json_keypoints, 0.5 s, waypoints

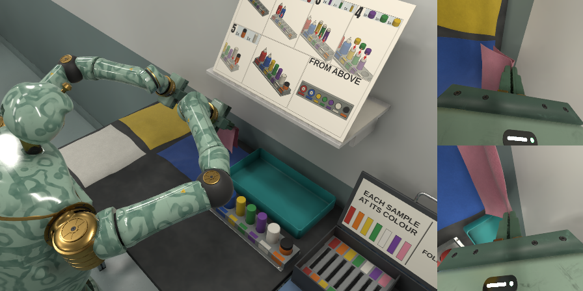R 705 -106 188, 72 0 -70, 70 0 72, 2. L 707 105 186, 72 1 -70, 70 -1 72, 2. Base. Camera 11 -803 962, 51 55 -66, 73 -68 0
{"right": {"points": [618.7, -106.8, 271.9, 696.9, -106.4, 180.2, 712.5, -106.3, 196.3]}, "left": {"points": [620.5, 104.3, 269.3, 714.5, 105.0, 193.8, 698.9, 105.1, 177.8]}, "base": [0.0, 0.0, 0.000]}

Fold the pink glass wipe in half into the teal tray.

{"right": {"points": [618.5, -106.4, 271.9, 697.8, -105.9, 181.2, 711.7, -105.9, 195.6]}, "left": {"points": [620.0, 104.7, 269.1, 713.2, 105.3, 192.9, 699.3, 105.5, 178.5]}, "base": [0.0, -54.6, 0.000]}
